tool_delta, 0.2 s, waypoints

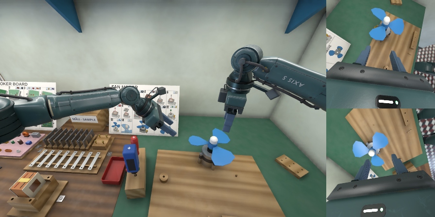R 218 291 367, 1 100 0, -41 0 -91, 60. L 32 355 416, 70 71 8, 12 -1 -99, 56. Base. Camera 586, 0 54 84, 100 0 0

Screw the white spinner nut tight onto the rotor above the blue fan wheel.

done
